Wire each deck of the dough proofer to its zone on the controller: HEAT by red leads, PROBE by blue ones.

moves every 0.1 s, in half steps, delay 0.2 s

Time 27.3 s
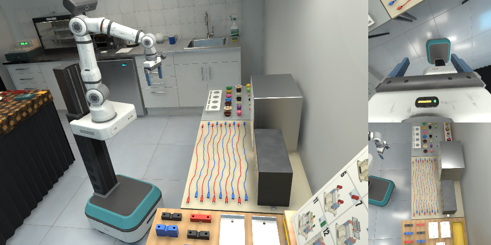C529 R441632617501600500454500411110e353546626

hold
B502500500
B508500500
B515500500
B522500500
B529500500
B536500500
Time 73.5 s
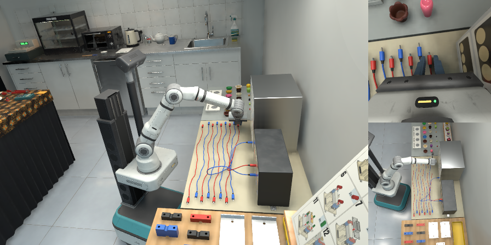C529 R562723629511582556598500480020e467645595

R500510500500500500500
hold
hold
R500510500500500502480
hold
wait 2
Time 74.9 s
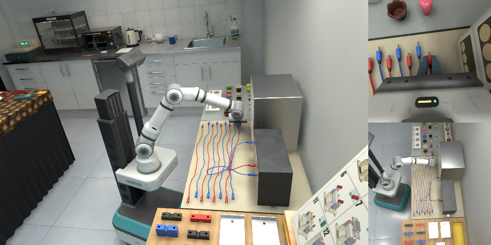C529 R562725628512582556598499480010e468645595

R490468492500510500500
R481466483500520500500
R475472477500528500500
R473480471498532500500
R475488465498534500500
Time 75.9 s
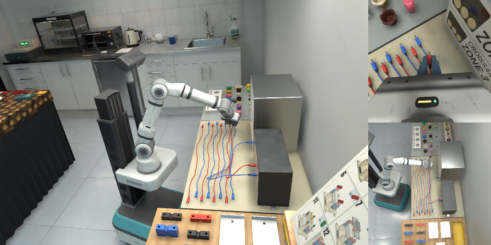C529 R554716616534582546581500441010e449635593

R506494454500538500500
R504494454500536500500
R504494454498536500500
R504494454498538500500
R504492456500538500500
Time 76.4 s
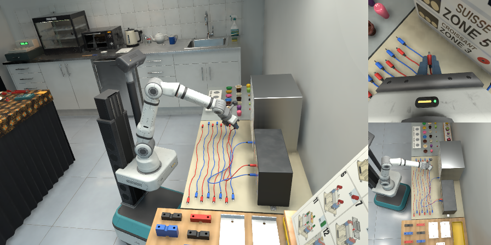C529 R556715604548582532556500417010e442632592

R504492454500538500500
R504494454498538500500
R504494454498538500500
R504494454500538500500
R504498454500538500500
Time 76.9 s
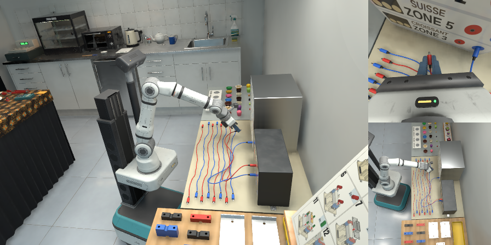C529 R557713592556582514524499403010e438631592

R504500456500536500500
R506508460500534500500
R509514466500530500500
R513514477498522500500
R517512485498512500500
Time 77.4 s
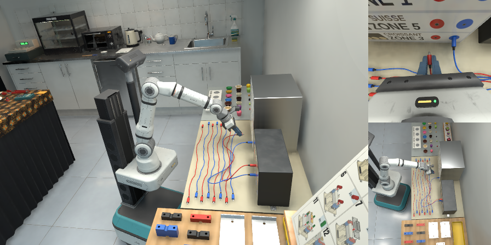C529 R558714581557582495492500400010e438631592

R514508491500506500500
R510504494
hold
hold
hold
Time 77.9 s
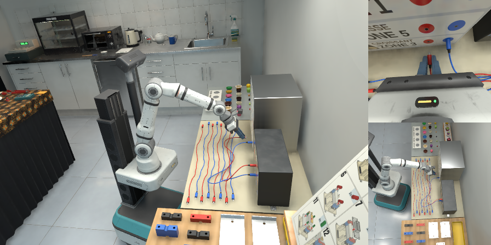C529 R561716577557582490484500401010e442633591

R506498500
R512498498
R520498497
R524496493
R524496495
R520498497
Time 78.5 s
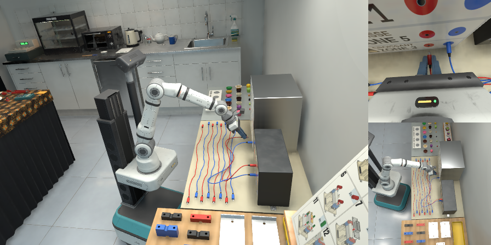C529 R564715577557582490484500401010e444633591

R518500497
R516500497
R516500497
R522500497
R520500497
